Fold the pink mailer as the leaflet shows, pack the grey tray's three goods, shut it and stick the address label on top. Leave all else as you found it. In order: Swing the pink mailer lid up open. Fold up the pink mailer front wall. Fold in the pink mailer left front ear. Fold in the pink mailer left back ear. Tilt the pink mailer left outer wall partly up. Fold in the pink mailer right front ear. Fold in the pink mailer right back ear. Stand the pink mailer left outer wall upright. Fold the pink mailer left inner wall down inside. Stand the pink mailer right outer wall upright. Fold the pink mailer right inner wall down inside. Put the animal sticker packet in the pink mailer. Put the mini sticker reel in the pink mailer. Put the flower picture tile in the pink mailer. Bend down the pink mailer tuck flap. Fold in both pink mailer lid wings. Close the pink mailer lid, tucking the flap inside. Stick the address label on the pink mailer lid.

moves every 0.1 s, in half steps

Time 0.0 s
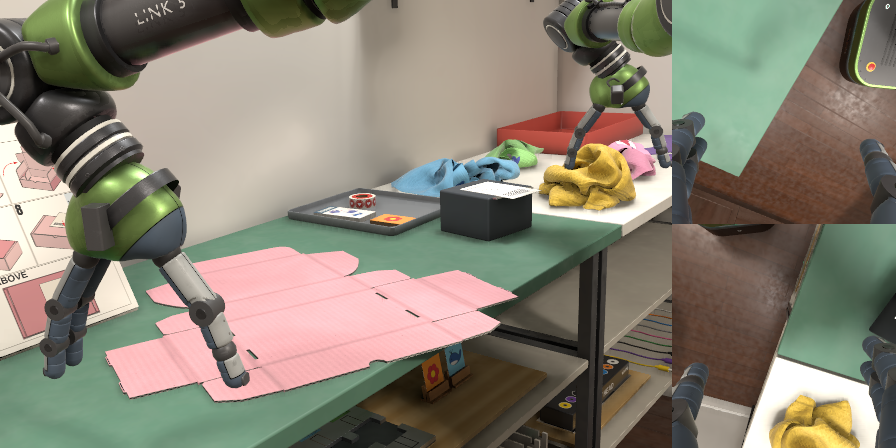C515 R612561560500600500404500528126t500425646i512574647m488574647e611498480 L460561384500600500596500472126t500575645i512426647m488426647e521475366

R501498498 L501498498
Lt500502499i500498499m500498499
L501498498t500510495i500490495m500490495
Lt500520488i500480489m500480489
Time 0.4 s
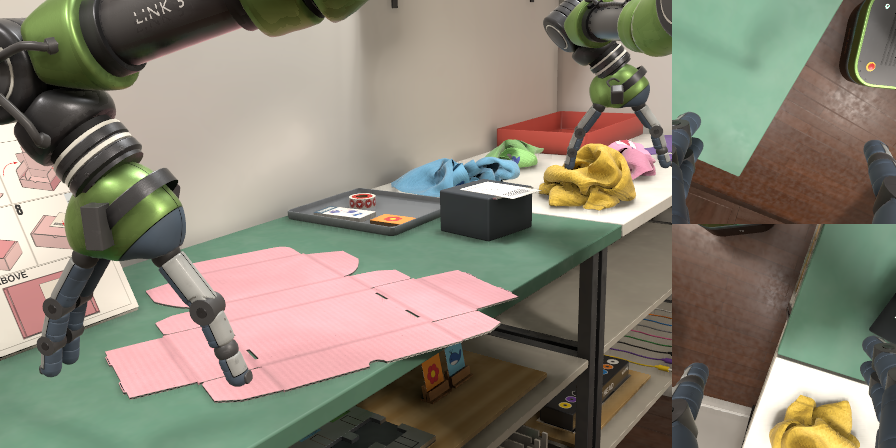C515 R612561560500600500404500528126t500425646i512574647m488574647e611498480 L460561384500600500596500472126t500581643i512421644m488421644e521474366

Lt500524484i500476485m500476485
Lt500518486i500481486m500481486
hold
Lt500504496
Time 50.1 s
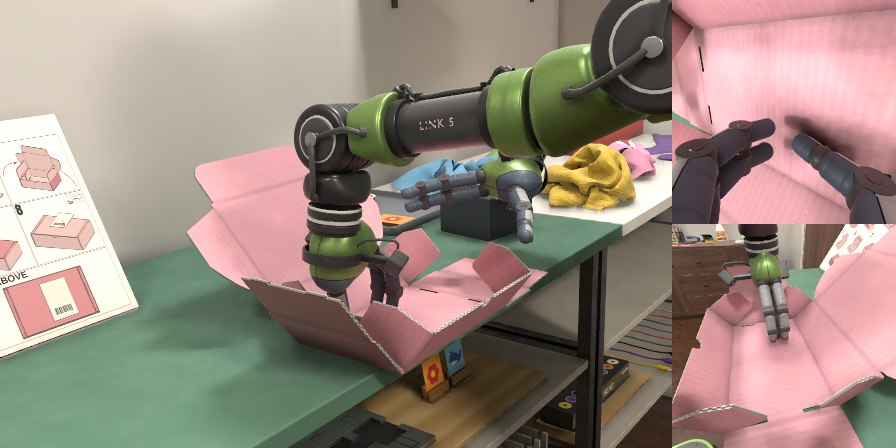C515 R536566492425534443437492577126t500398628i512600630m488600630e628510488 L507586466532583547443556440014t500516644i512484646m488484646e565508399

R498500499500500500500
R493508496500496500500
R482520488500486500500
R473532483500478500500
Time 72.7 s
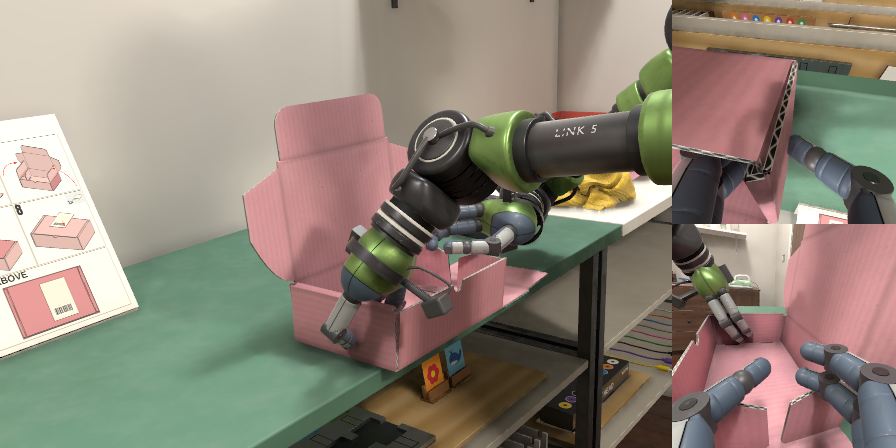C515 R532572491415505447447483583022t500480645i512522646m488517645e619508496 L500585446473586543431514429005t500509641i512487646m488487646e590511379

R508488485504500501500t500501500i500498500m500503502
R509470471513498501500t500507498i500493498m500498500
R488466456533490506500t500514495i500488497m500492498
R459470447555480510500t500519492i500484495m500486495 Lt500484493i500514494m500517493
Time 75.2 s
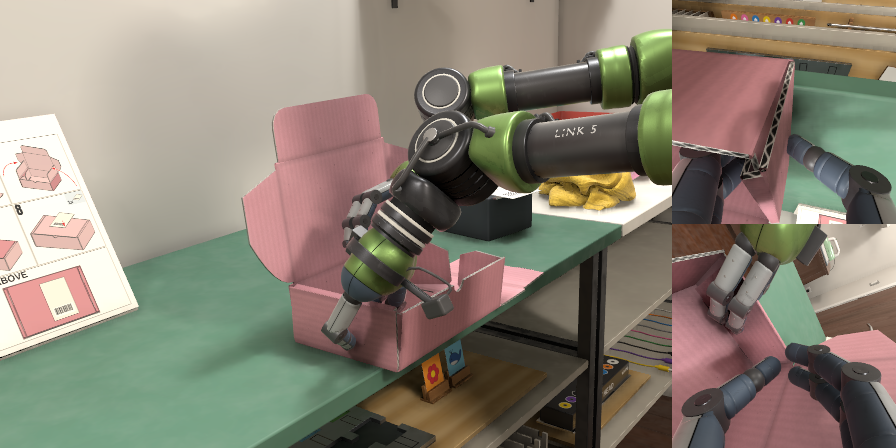C515 R504565466432539438454411496004t500489646i512510647m488510647e616508484 L500585446472586543431513429005t500509642i512486646m488487646e590511379

R439492442560464548500
R442492445558466547500
R458492459542476534500
R479494477524486520500
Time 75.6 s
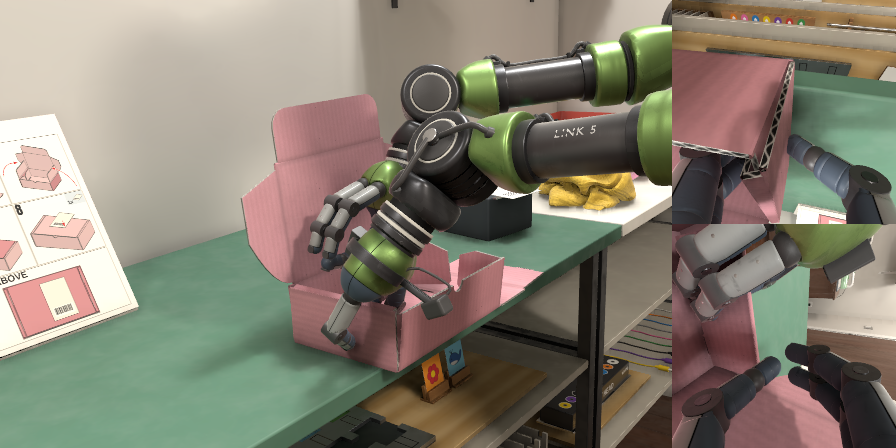C515 R494564458434542437481410461004t500489646i512510647m488510647e612507481 L500585446472586543431514429005t500509642i512486646m488487646e590511379

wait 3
Lt500489495
hold
hold
R502500501
hold
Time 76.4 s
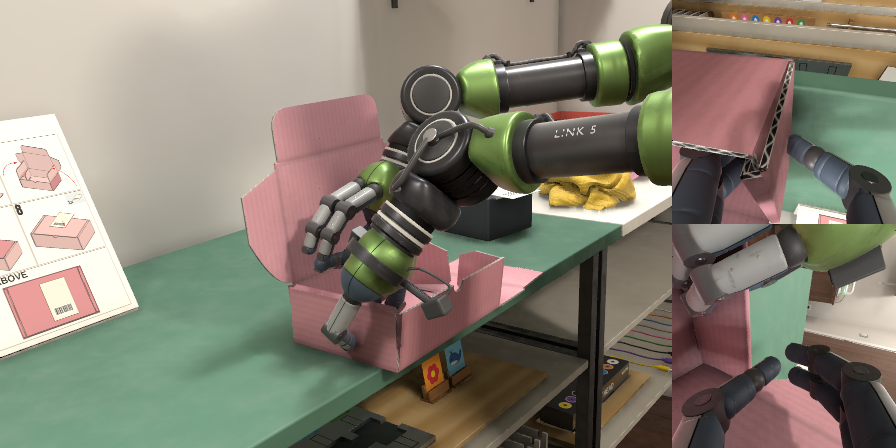C515 R493564457434542438485411457004t500489646i512510647m488510647e612507480 L500585446472586543431514429005t500509642i512486646m488487646e590511379

hold
R491510490500498500500 Lt500487494i500516492m500518491
R482524478 Lt500486494i500518492m500519491
R482534478
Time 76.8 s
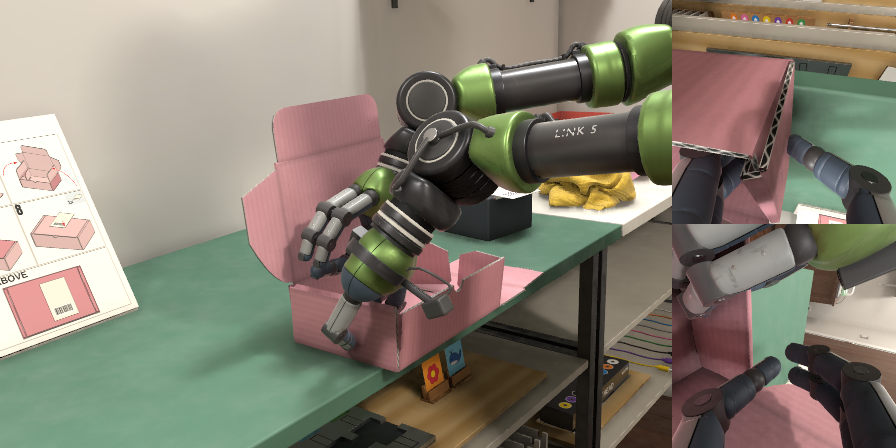C515 R491566455434542437485411457004t500489646i512510647m488510647e610507480 L500585446472586543431513429005t500509642i512487646m488487646e590511379

R490538486
R499540496 L504500501492496508500
R504540501 L505500503483490515500
R509546504500500500500 L508500506477486521500
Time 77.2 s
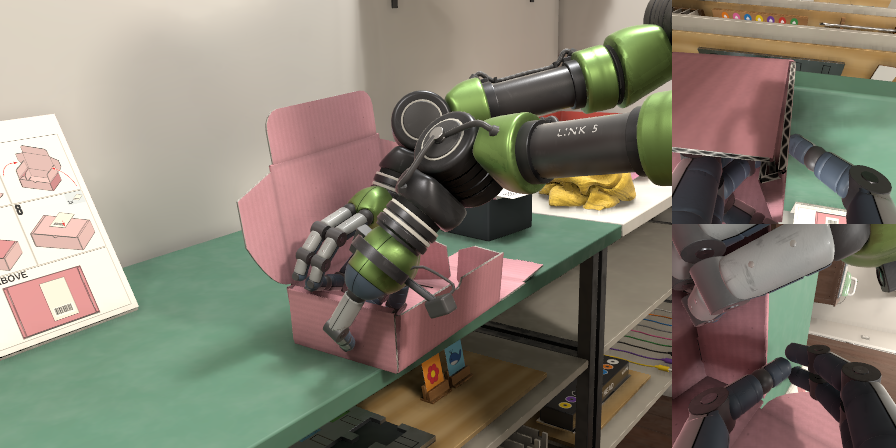C515 R490571454434541437486411457000t500499641i512510647m488510647e607505480 L500585446467587538433507426005t500510643i512487646m488488646e589511379

R514548505t500490504 L506502507475486523500
R513544503t500484507 L503502505482490517500t500484492i500516493
Rt500477510
Rt500472511m500498499
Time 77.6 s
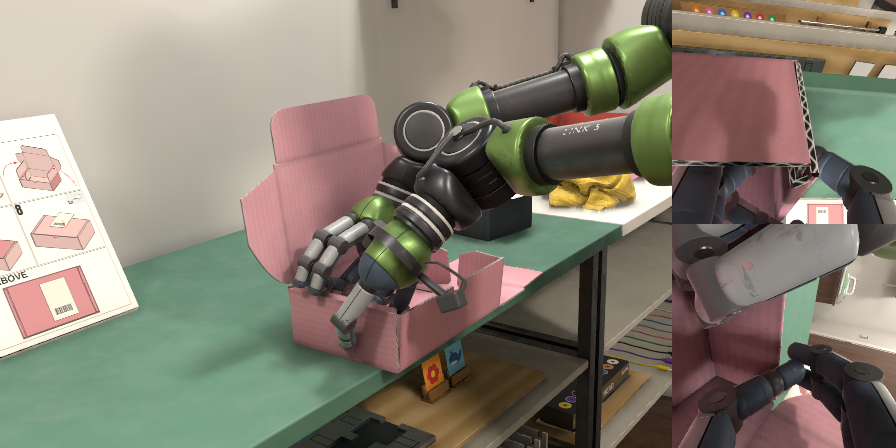C515 R490573455433540437487411457000t500508637i512512647m488512648e605505480 L501585447458586528437494423006t500511643i512488646m488489646e587511381

Rt500467512
Rt500462513 L500502500498500501500
Rt500458513
Rt500455513
Rt500452513
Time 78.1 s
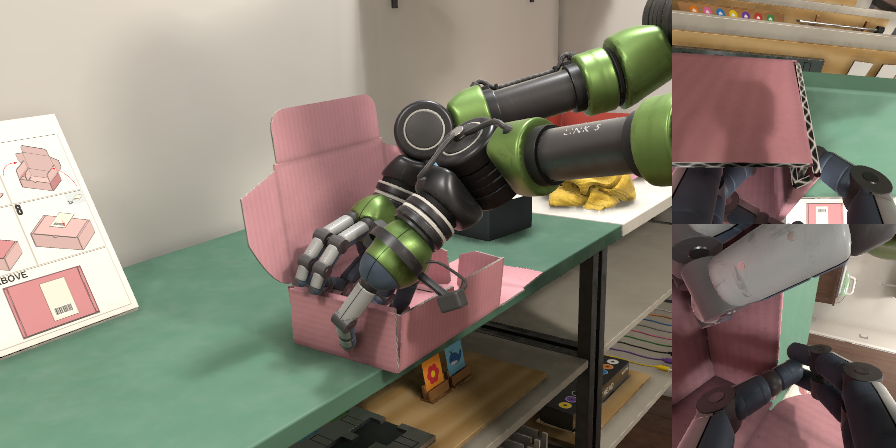C515 R490573455433540437487411457000t500506637i512511647m488511647e605505480 L501585447457586527437493423006t500511643i512488646m488489646e587511381

Rt500452513
Rt500451513
R512528497
R512516497
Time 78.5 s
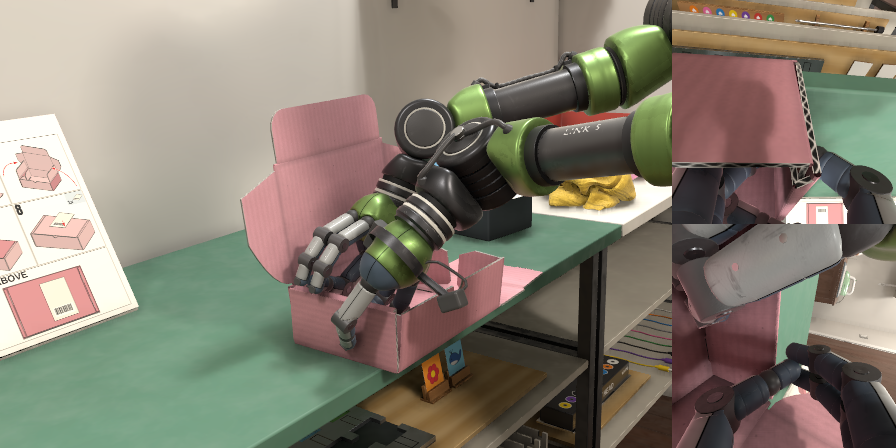C515 R490572455433540437487411457000t500504639i512510647m488510647e606505480 L501585447457586527437493423006t500511643i512488646m488489646e587511382

R512504497
R512496499 Lt500482491i500515493m500516492
R510496499 L500500500497498503500
L499498502491496506500
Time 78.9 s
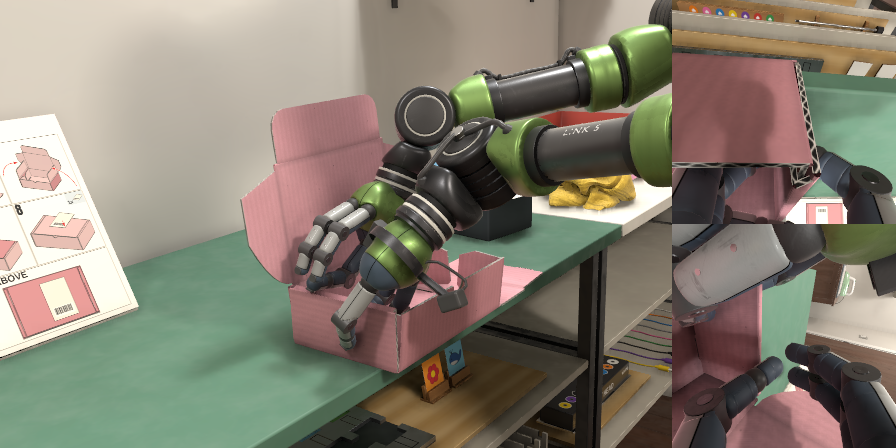C515 R491569454434541437487411457004t500489646i512510647m488510647e608506480 L501585447457586526437492423006t500511643i512488646m488489646e587512381

L497496503485492512500
L495496505481490515500
Rt500470504 L495494505483492513500
Rt500471504 L495494503490494509500
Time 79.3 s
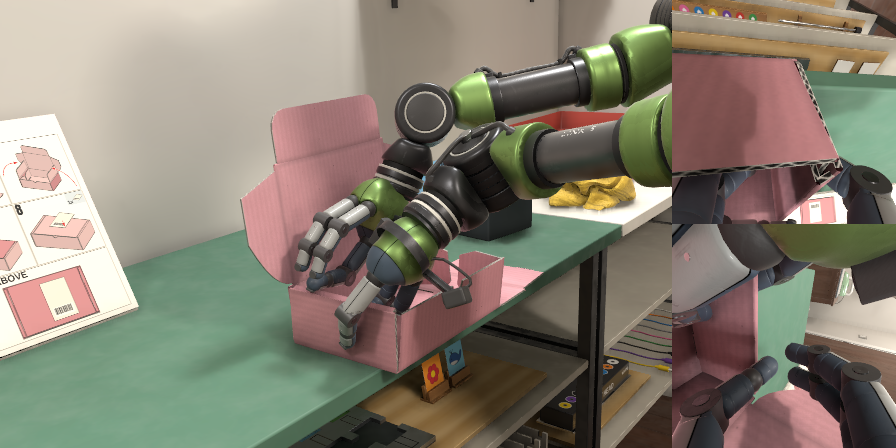C515 R491568454434540437487411457007t500486647i512510647m488510647e608506480 L501585447450585516442481421006t500512643i512488645m488489645e584512384

Rt500472504
Rt500473504
hold
Rt500474504
Li500514495
Rt500475504
R509516502t500476504
R507500504
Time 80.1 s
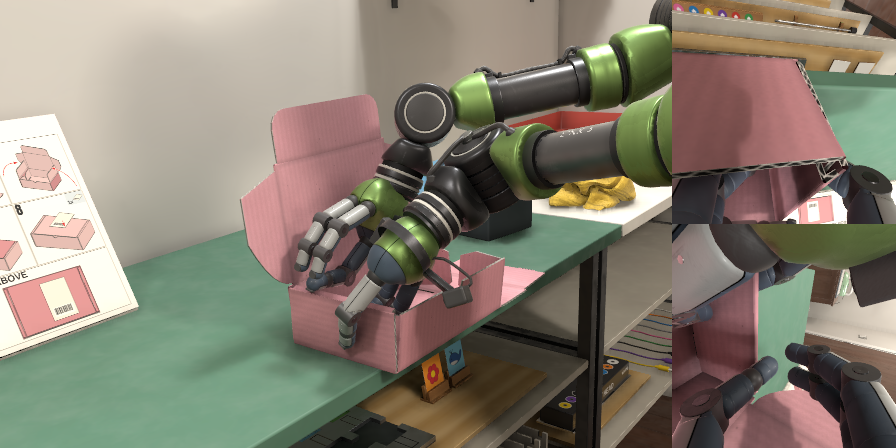C515 R491568454434540437487411457007t500486647i512510647m488510647e608506480 L501585447450585515442480421006t500512643i512488646m488489645e584511385

R505484505t500477503
R505482505t500479503
Rt500484502
Rt500490501
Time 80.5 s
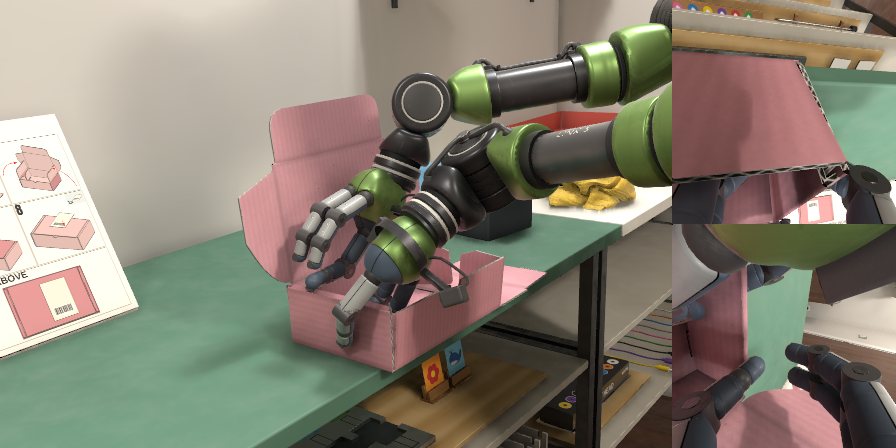C515 R490565455434541437486411457018t500474649i512510647m488510647e609506480 L500585447449585515442480421004t500511643i512489645m488489645e584512385

Rt500495501
Rt500499500 L500496500
Rt500502500
Rt500504499
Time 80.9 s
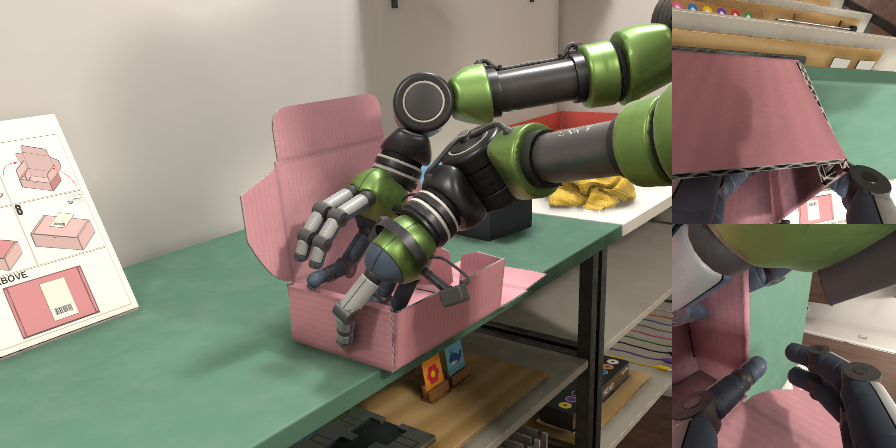C515 R491565455434541437486411457016t500477649i512510647m488510647e609506480 L500585447449585515442479421004t500511643i512489645m488490645e584511385

Rt500505499
R502508501t500506499 Lt500484492i500511496m500513494
R502520499t500507499 Lt500488494i500507497m500510496
R502532499t500507498
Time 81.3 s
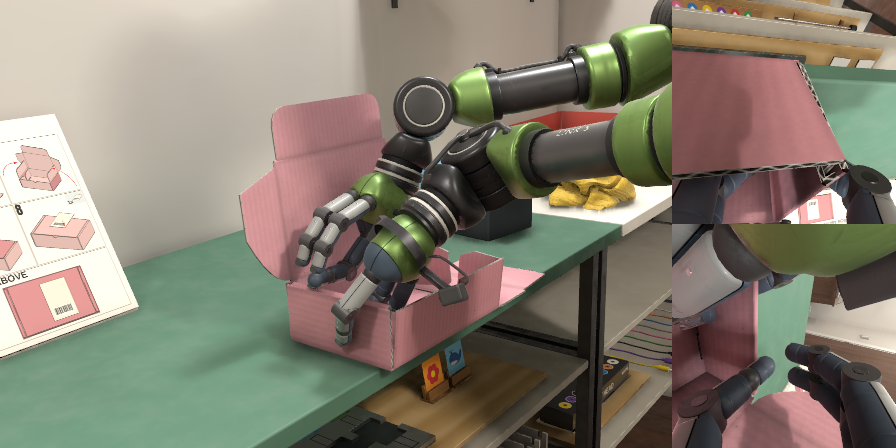C515 R491567455434541437485411457007t500486647i512510647m488510647e609506480 L500584447449585515442479421005t500511643i512488645m488489645e584511385

R502540499t500506498
R502544499 Lt500485493i500509497m500511495
R504548499 Lt500483491i500511496m500513494
R503544497t500492503 Lt500481490i500513495m500515493
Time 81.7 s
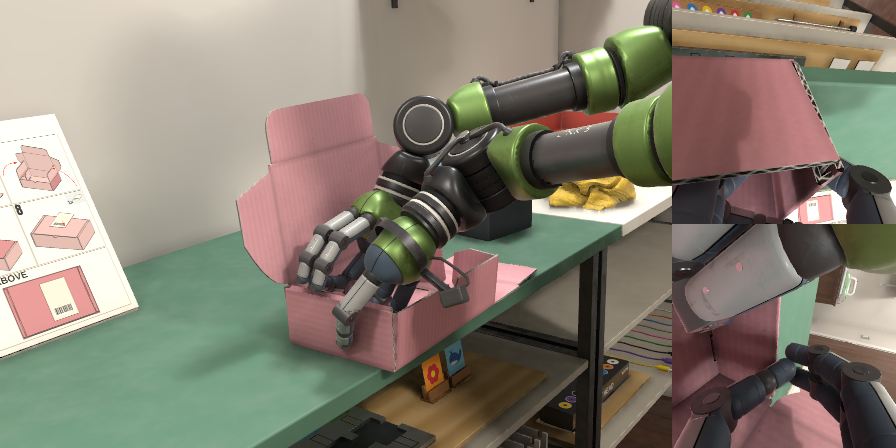C515 R491573456434541437486411457000t500503639i512510647m488510647e607506480 L500585447449585515443479421005t500511643i512488646m488490645e584511385

R505536497t500486506
Rt500479509 Li500514495
Rt500474512
Rt500470513
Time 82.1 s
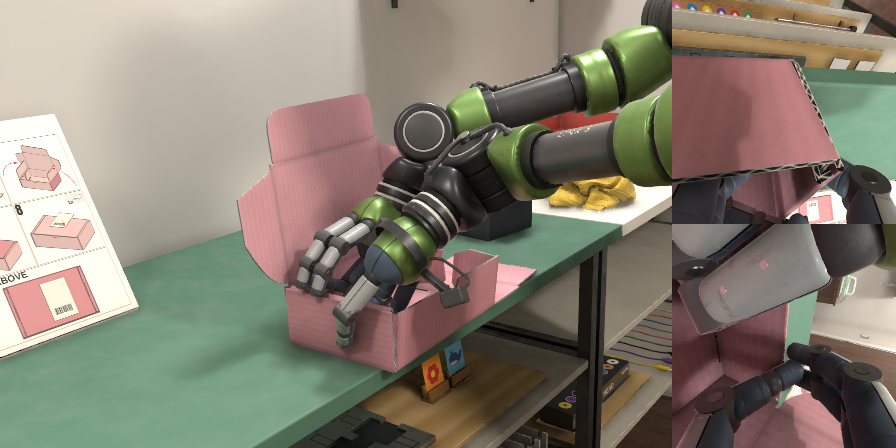C515 R490574456434540437487411457000t500506637i512511647m488511647e605505481 L500585447449585515443479421005t500511643i512488646m488490645e584511386

Rt500466513
Rt500462514
Rt500459514
Rt500455514
Rt500452513
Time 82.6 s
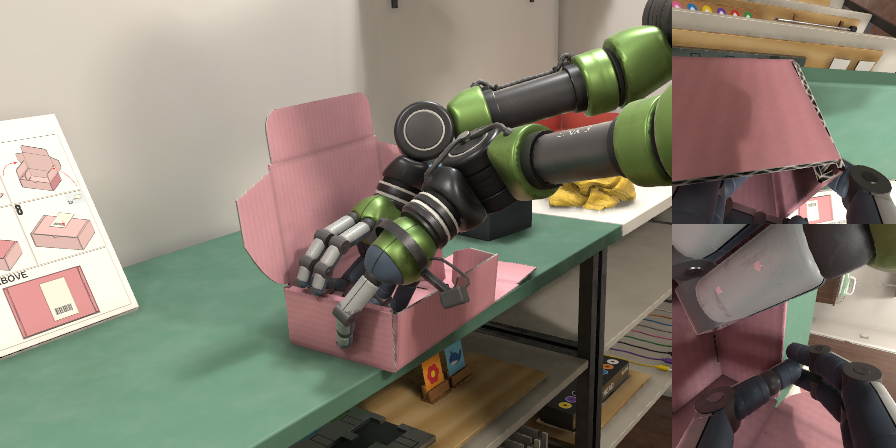C515 R491573456434540437487411457000t500505638i512510647m488511647e606505481 L500585447449585515443479421005t500511643i512488646m488490645e583511386

Rt500452513
Rt500452512
hold
hold
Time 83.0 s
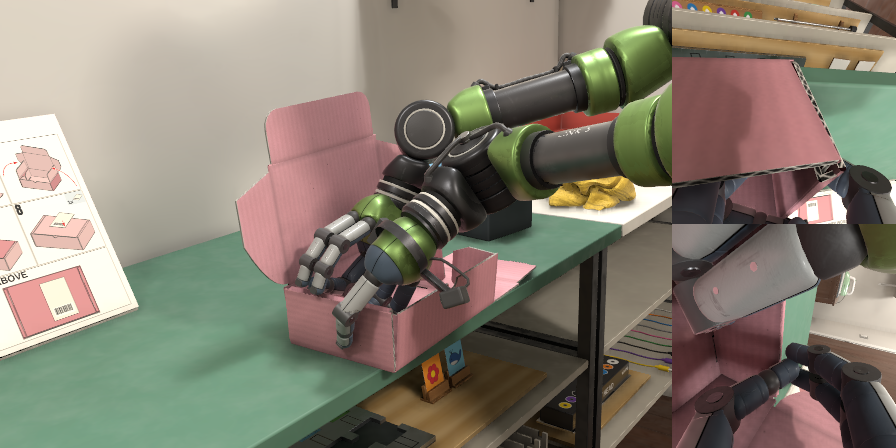C515 R491573455433540437487411457000t500503639i512510647m488510647e606505481 L500585447449585515443479421005t500511643i512488646m488490645e583511386

R505528497
R505532497 Lt500489495i500508497m500508497
R505538497 Lt500499500i500501500m500501500
R505542497 Lt500501500i500499500m500499500
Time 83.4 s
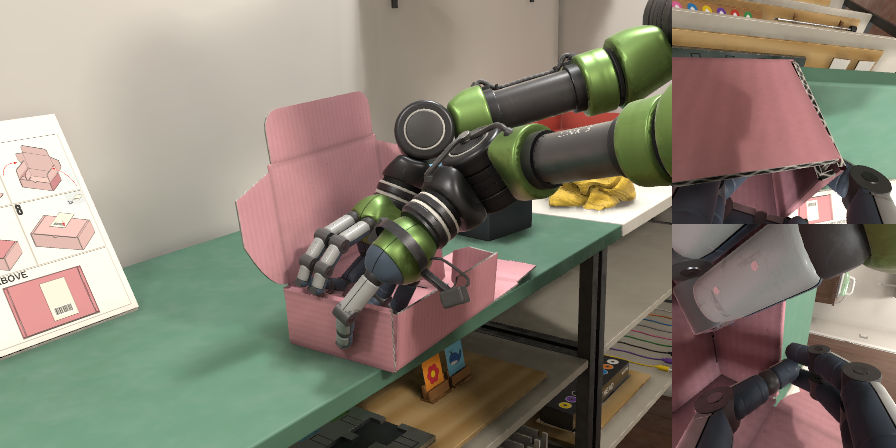C515 R490573455433540437487410457000t500504639i512510647m488510647e606505481 L500585447449585515443479421006t500512644i512488646m488489645e583511386

R505542497 Lt500502500i500497500m500497500
Lt500501499
hold
hold
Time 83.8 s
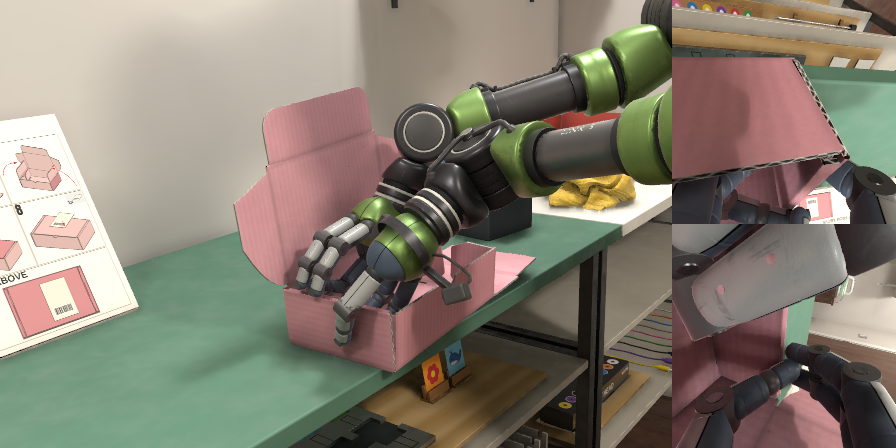C515 R490574455433539437487410458000t500504639i512510647m488510647e605505481 L500584447449584515443479421013t500516644i512485646m488487645e584511386

hold
Lt500498499
hold
hold
R508506500503496495500 Lt500497499
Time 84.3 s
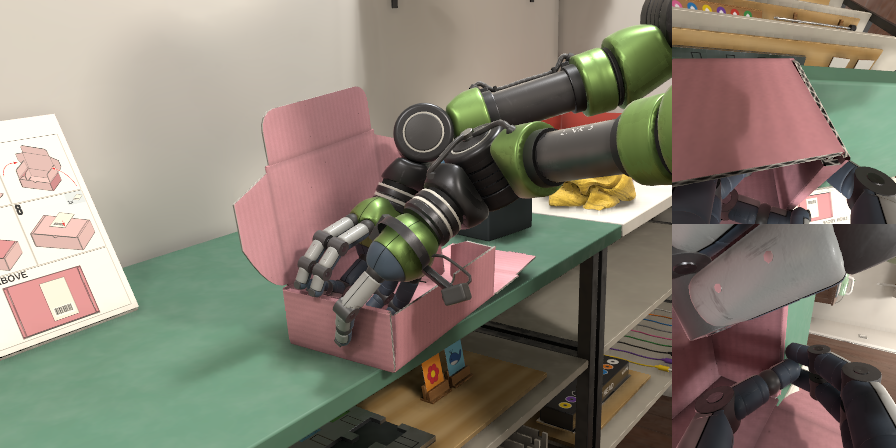C515 R490573455433539437487410458000t500504639i512510647m488510647e605505481 L500584447449584515443479421013t500516644i512485646m488487645e584511386

R506474500
R507448502503494495500
R509438510 Lt500502499i500495500m500495500
R529440538 Lt500508500i500493500m500492500
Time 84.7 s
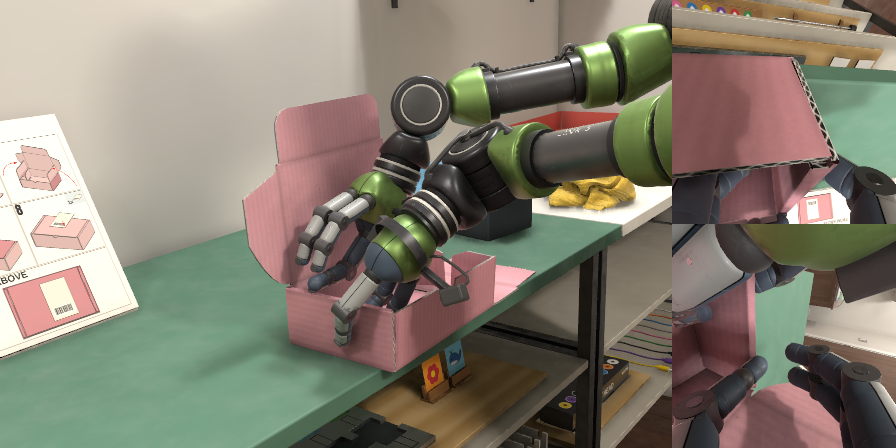C515 R491565456436541435486411457021t500472650i512510647m488510647e608506481 L500584447449585515443479421014t500515643i512483646m488484645e584512386

R554450570t500481502 L502496499t500510502m500492501
R576468591501500498500t500506499 L506470498t500507502i500496500
R590492598503502495500t500525496 L510440499501500502500m500497501
R599514598502506491500t500527495 L508404500
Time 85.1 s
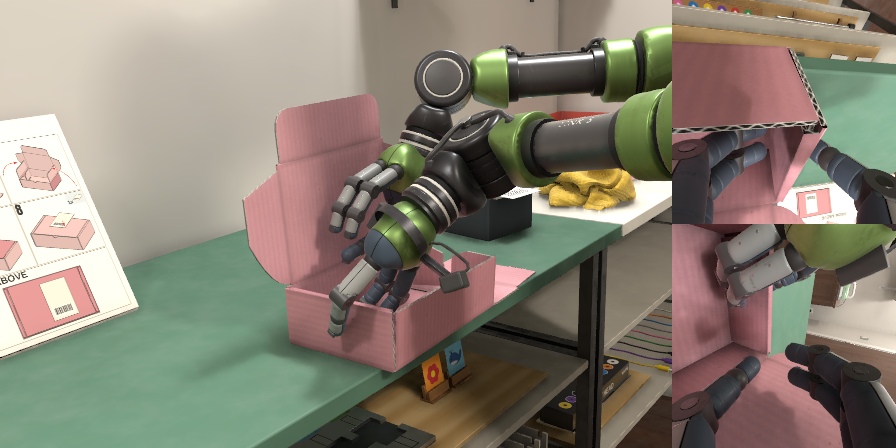C515 R503561470437544436484412456017t500476649i512510647m488510647e618509483 L500579447449585515443479421028t500523645i512478646m488478646e585512384

R600528595503508489500t500518496 L507388502500500500500t500502501i500499500m500498500
R601532593503508489500t500509497 L516412521501500489500i500499500
R605532590503506489500 L529450546501502479500t500505500i500495500m500495500
R608530585501506489500 L547486574501504467500t500512500i500487500m500487500
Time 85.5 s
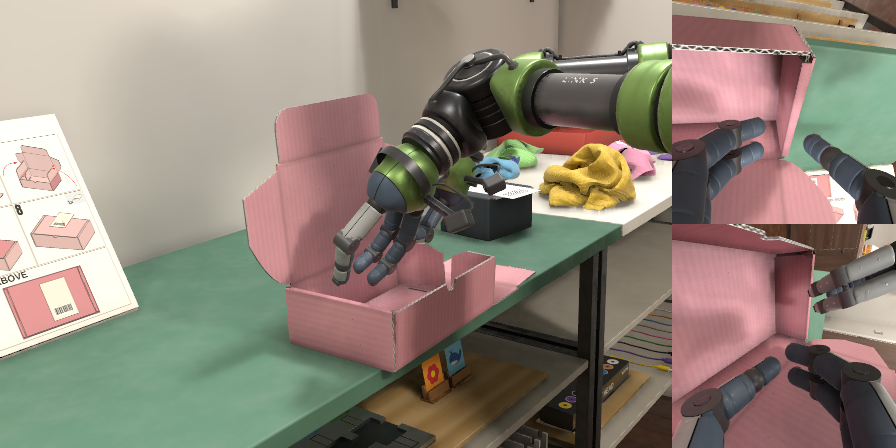C515 R519566485437548439477414455004t500489645i512510647m488510647e629511483 L503566451454588516441483421035t500527645i512475647m488474647e585511383

R611526582499508488500t500496500i500504500m500504500 L558504592502504460500t500503500i500496500m500496500
R613520575499508488500t500492500i500508500m500508500 L564510601503504456500t500508500i500491500m500491500
R614514569497508488500t500493500 L567514602502506454500t500504500i500496500m500497500
R615516565497506490500 L566514600502506454500t500512500i500488500m500488500
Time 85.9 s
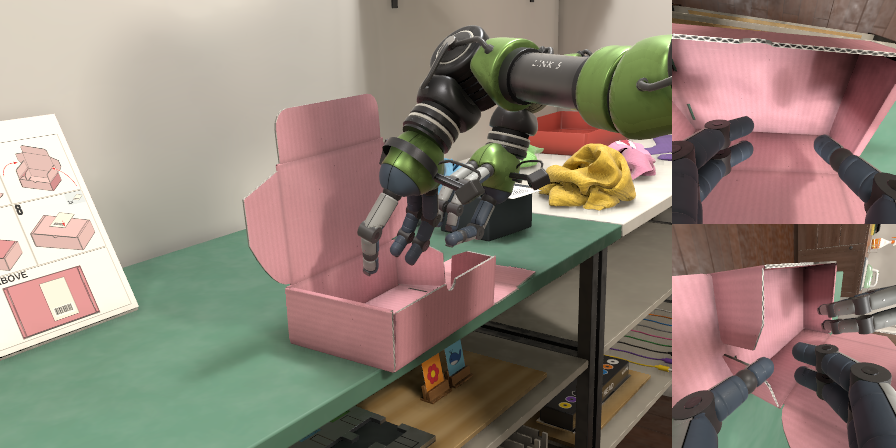C515 R537570498437552442470415457017t500482645i512516647m488517647e639511480 L513568467477596517437499422052t500535646i512466647m488466647e580511394

R617522564495506491500t500497500i500504500m500504500 L566514600502506454500t500503500i500497500m500497500
R615520558495506491500t500489500i500511500m500511500 L564514601502504454500t500509500i500491500m500490500
R611516551494506493500t500482500i500519500m500518500 L561512596503504456500t500515500i500485500m500485500
R607518546494506493500t500479500i500521500m500521500 L545508569502504468500t500523500i500477500m500477500
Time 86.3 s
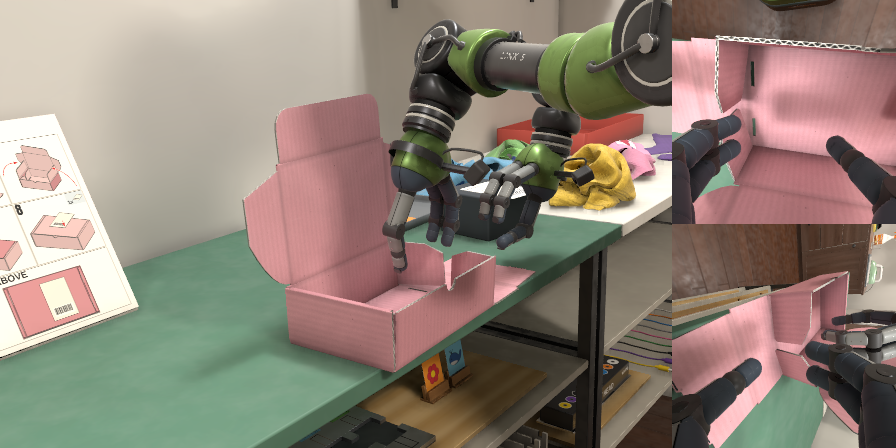C515 R555573508438553442464415461044t500469646i512530647m488530647e644511475 L524571484501598519437515424080t500549646i512452647m488452647e573507408

R602522541494506493500 Lt500524500i500478500m500479500
R574518528 L511500511t500524498i500473497m500473497
R541510514 L504500501501500498500t500522494i500476493m500476493
Lt500517493i500483493m500482493
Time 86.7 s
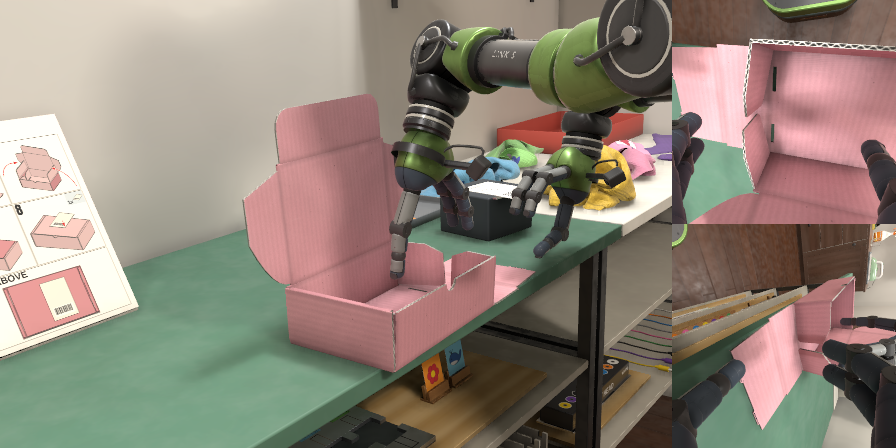C515 R567575512438553442462415464066t500458645i512541647m488541647e646511471 L527571487506598519437519425126t500578643i512421643m488421643e572506412

L499500498t500510495
Li500496498
hold
hold
R501498498
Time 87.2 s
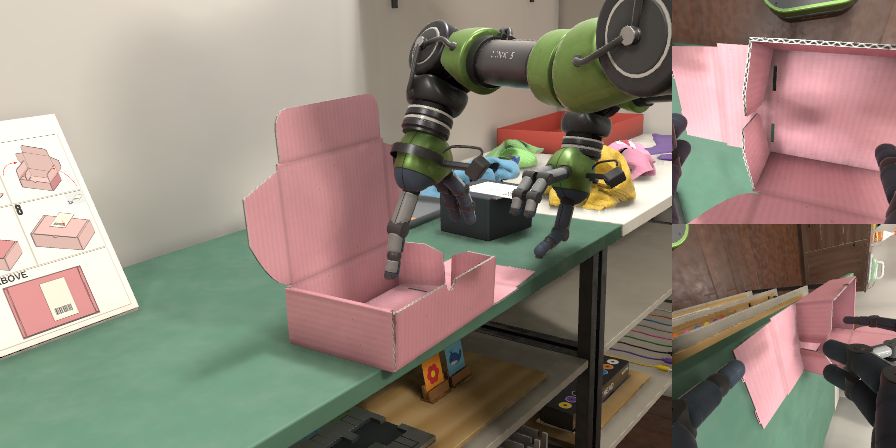C515 R567576513438553442461415464066t500458645i512541647m488541647e646511471 L526571487507598519437519425126t500585639i512415640m488416640e572506412

R501498496 L501498496
hold
hold
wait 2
R499490498e499492502 L501490498e498490501
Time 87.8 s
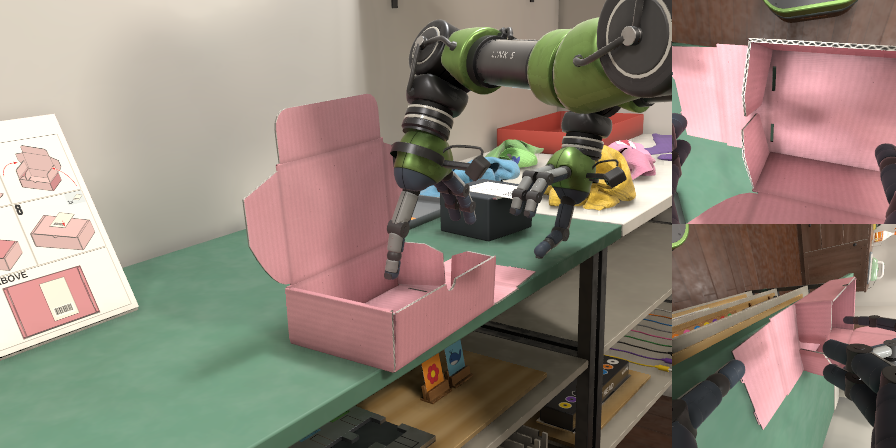C515 R567575512438553442461415464066t500458645i512541647m488541647e646511471 L526571487506598519437519425126t500585639i512415640m488416640e572506412

R501476498e499478502 L501478498e498478501
R501466498e499468502 L501468498e498466501
R501468498e499470502 L501470498e499468502
hold
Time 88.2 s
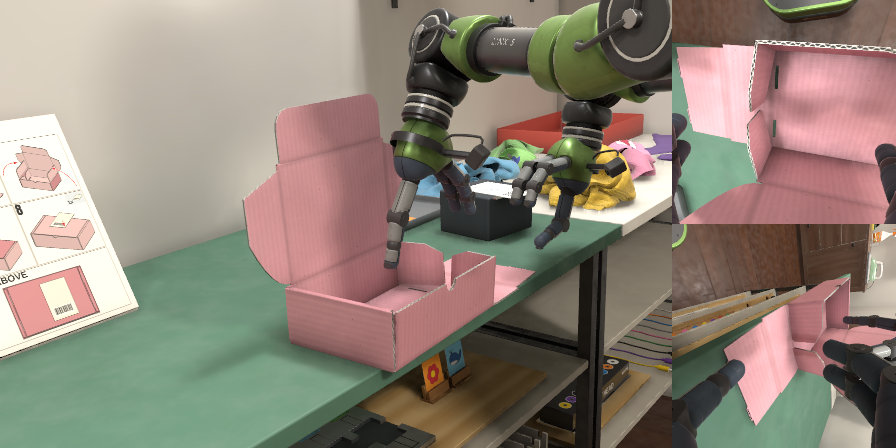C515 R567571512438553442461415464066t500458645i512541647m488541647e646507471 L526567486506598519437519425126t500585639i512415640m488416640e572502411

hold
L499496498
hold
hold
hold
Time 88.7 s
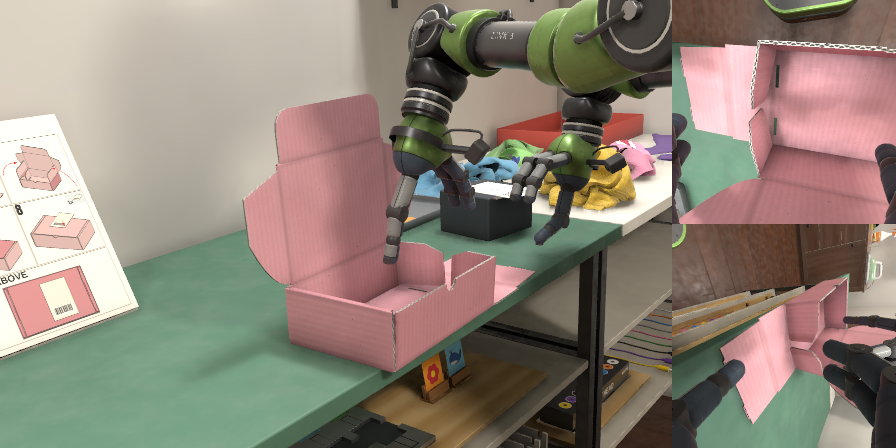C515 R567570512438553442461415464066t500458645i512541647m488541647e646506471 L526566486506598519437519425126t500585639i512415640m488416640e572501412

R507504494 L501536496
R510508491 L501572496
R515514486 L501594496
R515514486 L501592498
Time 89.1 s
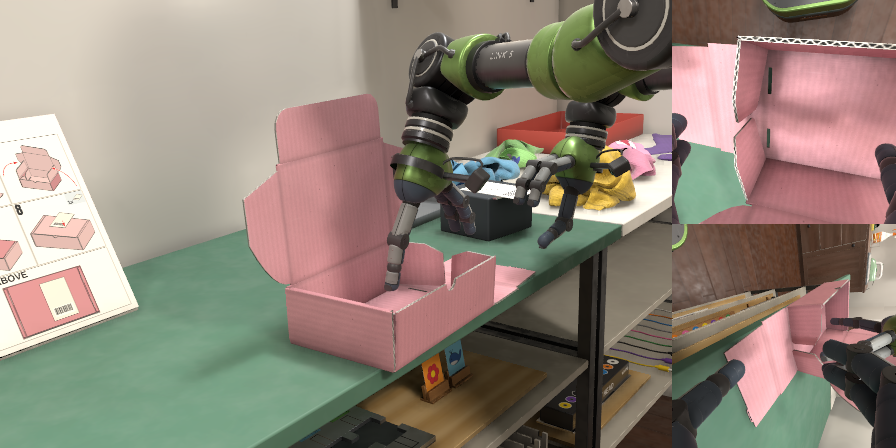C515 R568572511438553442461415464066t500458645i512541647m488541647e646506470 L526577486507598519437519425126t500585639i512415640m488415640e571501413

R516514483 L501576498
R516514483498500501500 L503560497
R516514483 L501538498
R515514486 L503520495
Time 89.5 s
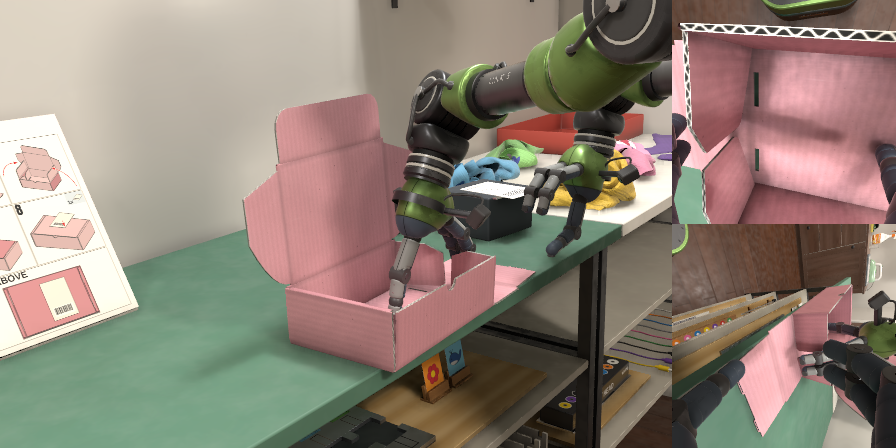C515 R570574509438552442462415464066t500458645i512541647m488541647e648506468 L526586486506598519437519425126t500586639i512415640m488415640e570499415

R511510489 L508506490
L516504483
L523504477501500498500
L527502476
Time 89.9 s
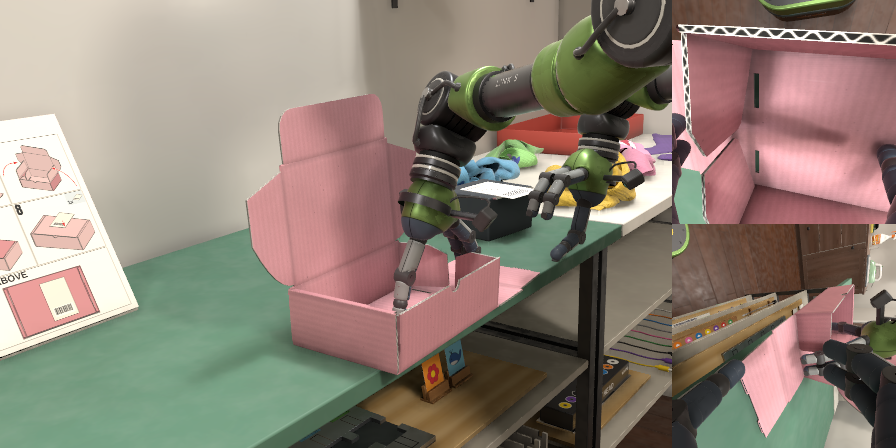C515 R571576508438552442462415465066t500458645i512541647m488541647e648505468 L528586485506598519437518425126t500587638i512415640m488415640e571500414

R501498498 L529502476t500499501
L529502476
L522502482
Lt500497502
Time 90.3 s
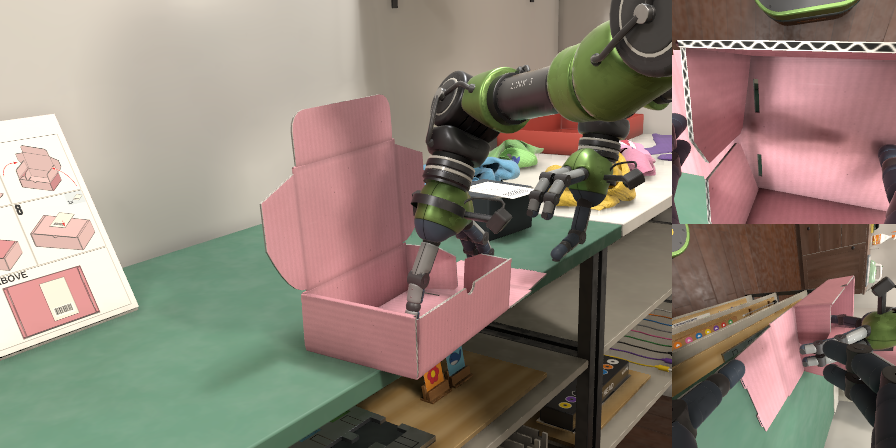C515 R572575508438552442462415464066t500458645i512541647m488541647e648505467 L532586482506598519437518425126t500587638i512415640m488415640e573502410

hold
hold
L503502495t500496502
hold
Lt500496502
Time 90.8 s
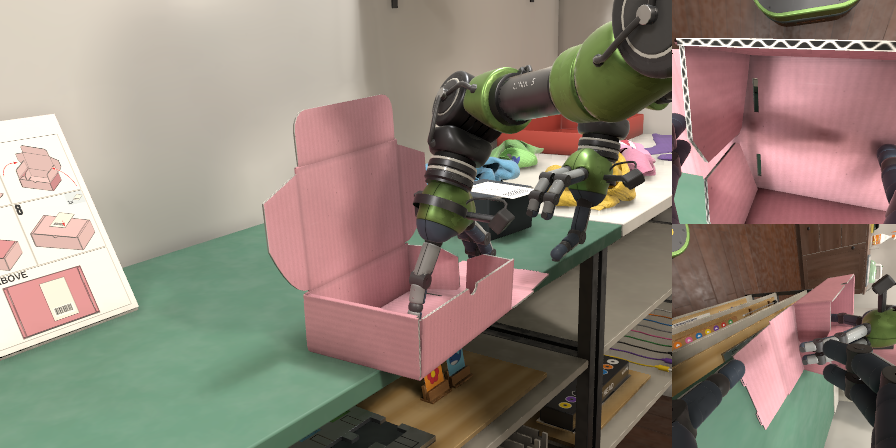C515 R571575508438552442462415464066t500458645i512541647m488541647e648505468 L532586481506598518437518425126t500586639i512415640m488415640e574502409

R499502498 L501504498
R499522498 L497512497501496498500t500496502
R497546497502498499500 L493522498501492498500
R493558496502496499500
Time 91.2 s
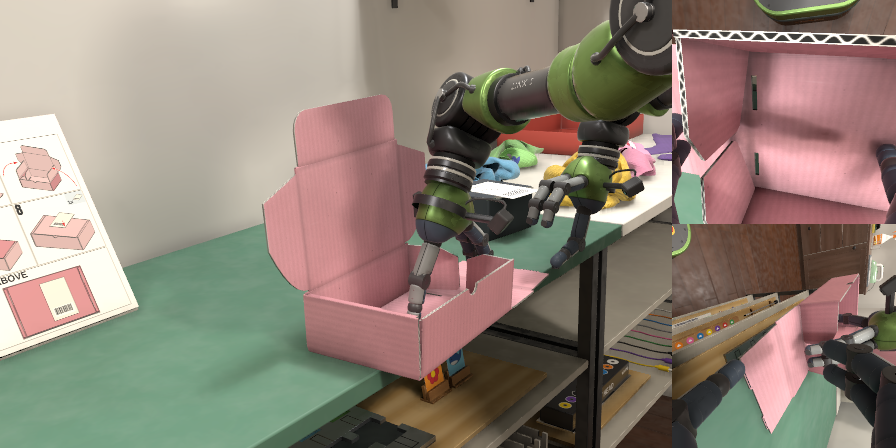C515 R571580508438552442462415464066t500458645i512541647m488541647e648505468 L531587482504598517438516423126t500586639i512415640m488415640e573502410

R488556493502494499500 L497522495
R478540481 L494516487507500494500
R470526467 L489512480510500491500t500495503i500504502m500503502
R464508458 L485508473511502489500i500505503m500505503
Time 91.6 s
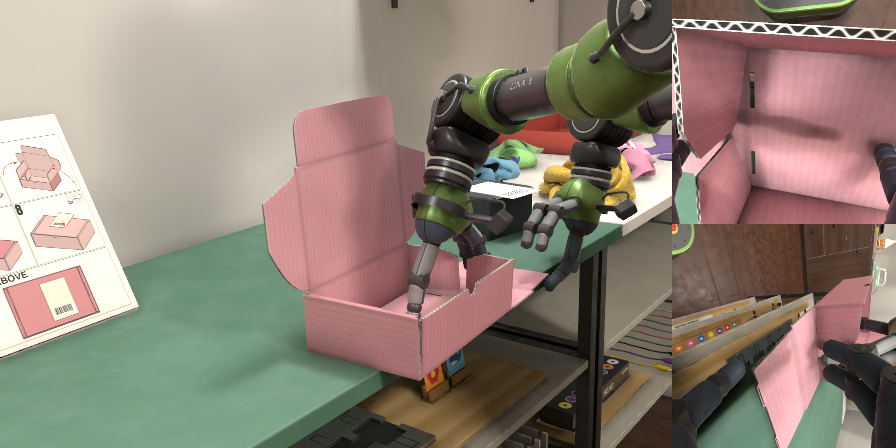C515 R568586505439553440463415463066t500458645i512541647m488541647e646506472 L530587481503599517440515422126t500583640i512417641m488417641e573501411

R463492454t500497500i500504500m500503500 L481508468513502488500t500494504i500508505m500508505
R470466465501500504500t500496500m500504500 L481512466513502488500t500491505i500511505m500511505
R479442475503500510500t500497500m500503500 L480514464515502488500t500492504i500511504m500511504
R482424480504502515500t500490500i500510500m500510500 L478520463514502484500t500491502i500510502m500511502
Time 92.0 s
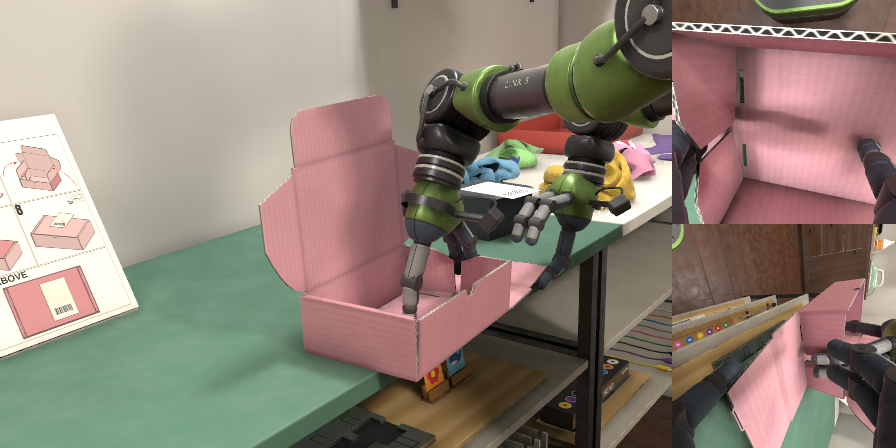C515 R564581500438552441465415462074t500454645i512545647m488544647e649506470 L528585477505598519440518422125t500571646i512428646m488428646e573502408

R478420481503504518500t500486500i500512500m500512500 L477524461514502482500t500492500i500509501m500510501
R471428483497508519500t500486500 L475528459515504477500t500491499i500512500m500512500
R465442487491510521500t500491499 L475530461515504477500t500498502i500505502m500504502
R460456490487514522500 L478530463514506476500t500492503i500510503m500509503
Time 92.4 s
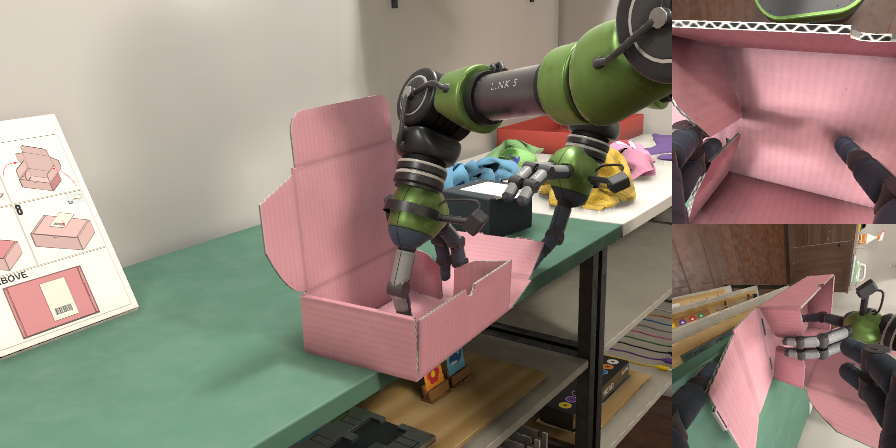C515 R560569497430544443473411464101t500437645i512555647m488555647e653505466 L524584472512597521441524423095t500550648i512438648m488438648e572503405

R458470491485514521500 L481532466514506476500t500487503i500515504m500515504
R458480491483516521500t500502500 L483538469512508476500i500515503
R458488491481516522500t500505501 L486540473509508479500t500488497i500520498m500521498
R462492489480516520500t500506501 L490540478506508482500t500483492i500527493m500527493
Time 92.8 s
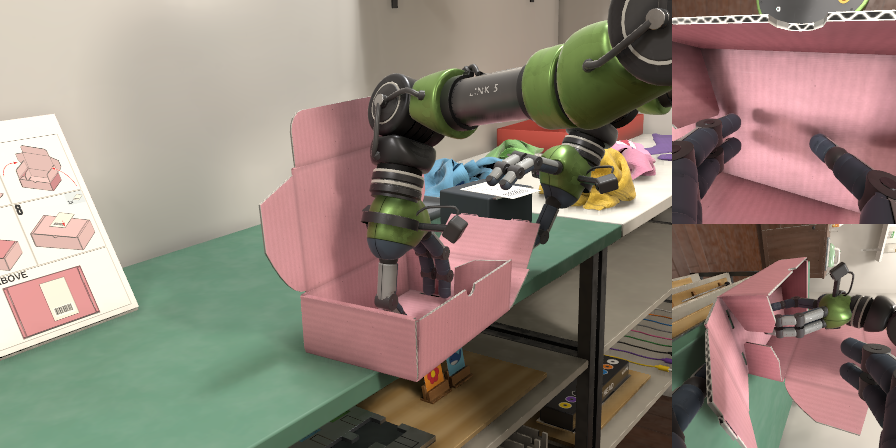C515 R553566495421530446481405475101t500437644i512556647m488556647e654504466 L520585467520595522441530425052t500528645i512459649m488459649e570503403

R464496489480514520500t500504501i500503500m500503500 L493536481504506484500i500523493m500523493
R468494490482512517500t500503501 L496530485503506487500t500508502i500504499m500504499
R475492492482510517500t500503501i500502500 L496520485501506489500t500509506i500500501m500500501
R481492493483508515500 L495518483t500510507
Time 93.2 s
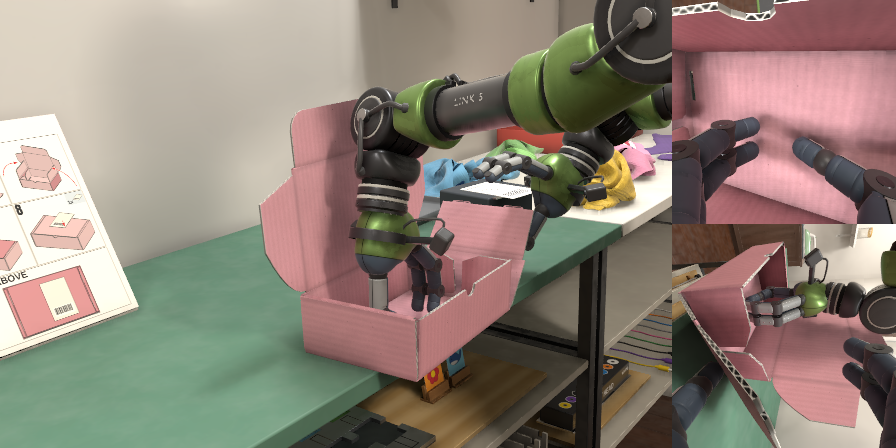C515 R549564494415517449489402486102t500439645i512558647m488558647e653505467 L518588465526594522440533427026t500515639i512471646m488472646e568503404

R482496494485506514500t500503501 L493520481500504494500t500506505i500505500m500505500
R482498494485506512500t500503501 L496518485507502488500t500500502i500512498m500511498
R484500494485506512500 L499514488516502481500t500498501i500515497m500515497
R488500493485504512500 L499510490522502475500t500515507i500501501m500501501
